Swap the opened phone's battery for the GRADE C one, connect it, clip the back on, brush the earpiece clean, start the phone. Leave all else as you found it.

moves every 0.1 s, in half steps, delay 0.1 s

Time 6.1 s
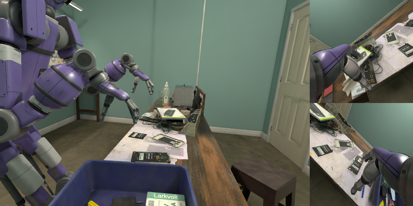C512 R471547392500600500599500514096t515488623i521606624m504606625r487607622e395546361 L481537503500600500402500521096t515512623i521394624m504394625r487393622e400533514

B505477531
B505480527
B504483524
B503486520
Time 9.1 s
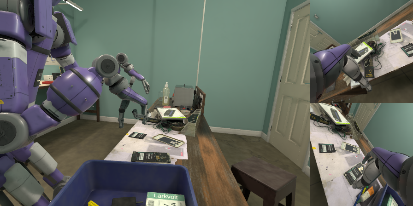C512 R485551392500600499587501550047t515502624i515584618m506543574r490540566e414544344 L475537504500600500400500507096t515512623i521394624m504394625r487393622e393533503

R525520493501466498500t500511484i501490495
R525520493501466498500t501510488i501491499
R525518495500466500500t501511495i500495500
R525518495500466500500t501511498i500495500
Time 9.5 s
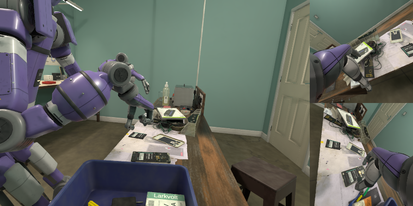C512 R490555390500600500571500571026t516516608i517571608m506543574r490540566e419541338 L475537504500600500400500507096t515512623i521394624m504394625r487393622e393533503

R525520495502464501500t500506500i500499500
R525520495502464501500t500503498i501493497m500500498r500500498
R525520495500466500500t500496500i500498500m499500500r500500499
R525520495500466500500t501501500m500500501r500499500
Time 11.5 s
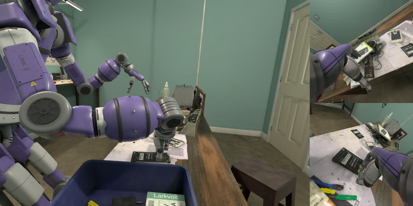C512 R507581387500600500498500600010t517529606i518565607m506543574r490540566e443531339 L475537504500600500400500507096t515512623i521394624m504394625r487393622e393533503

R500516500
hold
hold
hold
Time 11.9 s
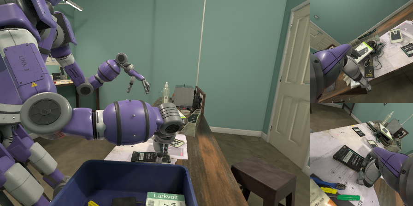C512 R507584387500600500498500600010t517529606i518565607m506543574r490540566e443532340 L475537504500600500400500507096t515512623i521394624m504394625r487393622e393533502

Rt500505500i500496500
hold
Ri500495500
Ri500495500
hold
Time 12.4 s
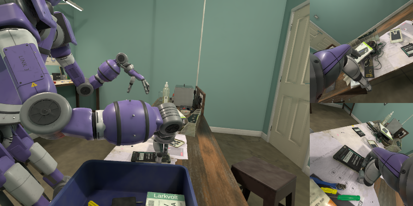C512 R507584387500600500498500600004t517533606i518562607m506543574r490540566e443532340 L475537504500600500400500507096t515512623i521394624m504394625r487393622e393533503

Rt500501500i500495500
Rt500502500i500495500
hold
Rt500503500i500495500
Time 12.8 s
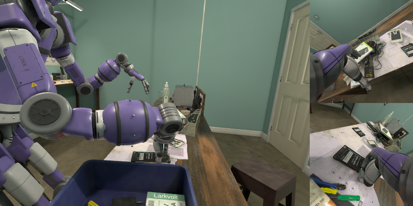C512 R507584387500600500498500600000t517535606i519556608m506543574r490540566e443532340 L475537504500600500400500507096t515512623i521394624m504394625r487393622e393533503

Rt500499500i500499500
Rt501501499i501498499m500500499r500500499
Rt501503498i501497498m500500497r500500497
hold
Ri500496498m500500497r500500497
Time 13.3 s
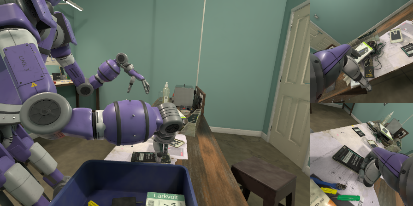C512 R507584387500600500498500600000t518535606i519555608m506543573r490540565e443532340 L475537504500600500400500507096t515512623i521394624m504394625r487393622e393533503

Rm500500497r500500497
Rm500500497
Rm500500497r500500497
R500494500
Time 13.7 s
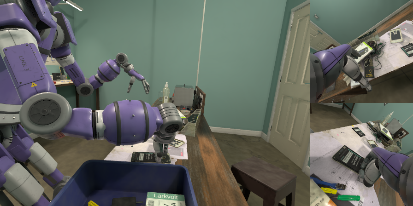C512 R507584387500600500498500600000t518535606i519554608m506543569r490540562e443532340 L475537504500600500400500507096t515512623i521394624m504394625r487393622e393533503

R500482500m500500497r500501497
R508478501
R516486501
R523496501m500501498r500501499
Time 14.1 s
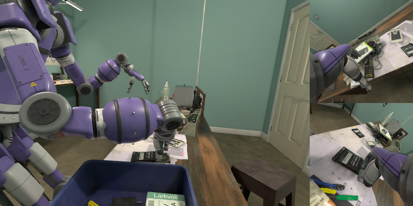C512 R508581387500600500498500600000t518535606i519554608m507543566r490541558e443531339 L475537504500600500400500507096t515512623i521394624m504394625r487393622e393533502

R525504502
R521506500
R513508500
R506506500
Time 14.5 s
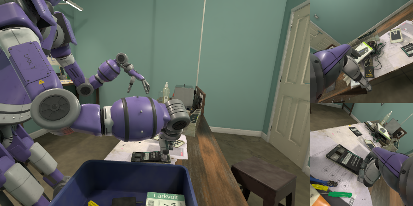C512 R512582387499600500498500600000t518535606i519554608m507544564r490542557e447530342 L475537504500600500400500507096t515512623i521394624m504394625r487393622e393533502

R502504501
hold
hold
Rt500503499i500498499
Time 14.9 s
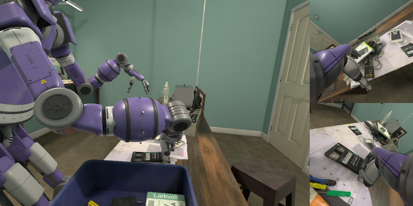C512 R513583387500600500498500600000t518535606i519554608m507544564r490542557e448529343 L475537504500600500400500507096t515512623i521394624m504394625r487393622e393533502

Rt500501500i500499500
Rt500499500i500501500
Rt500498500i500502500
Rt500497500i500503500
Rt500494501i499508500m500499503r500499502
Rt500496500m500500506r500499505
Rt500498500i499506500m500499507r500499505
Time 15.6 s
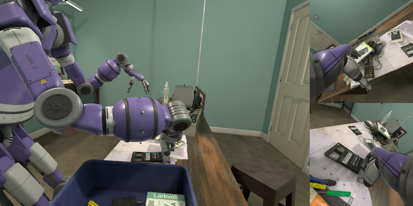C512 R513583387500600500498500600004t517532606i519558608m507544565r490542558e448529343 L475537504500600500400500507096t515512623i521394624m504394625r487393622e393533502

Rm500500506r500499506
Rm500500504
Rm500500503
Rr500500501
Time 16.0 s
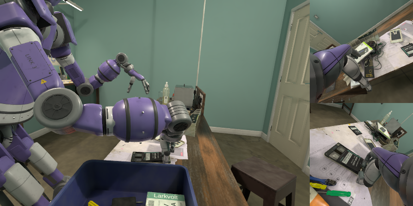C512 R513583387500600500498500600009t517530606i518564608m507543572r490540565e448529343 L475537504500600500400500507096t515512623i521394624m504394625r487393622e393533502

Rr500500501
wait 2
R491484510
R481468519
R478462522e484510497
